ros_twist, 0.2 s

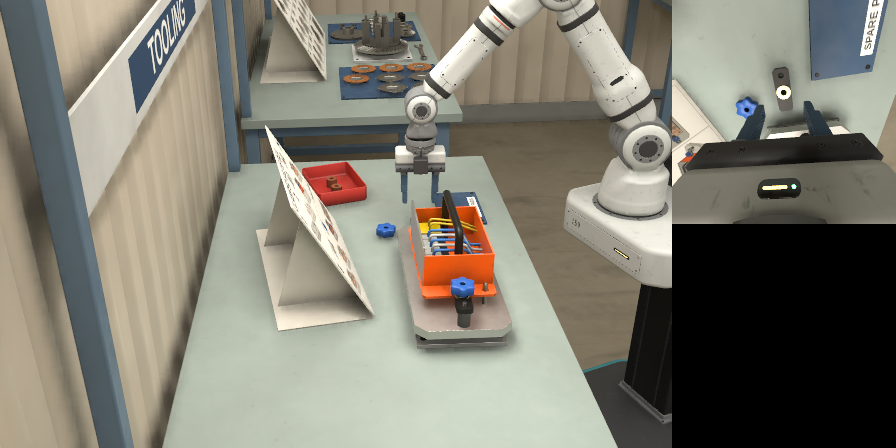R 499 -203 87, 0 1 -100, -91 42 0, 56. Camera 1286 1265 905, -32 -82 -47, -92 38 -3

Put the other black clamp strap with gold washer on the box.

twist: {linear: {x: -0.004, y: -0.011, z: -0.085}, angular: {x: 0.00, y: -0.02, z: 0.22}}
gripper: {position: 0.056}
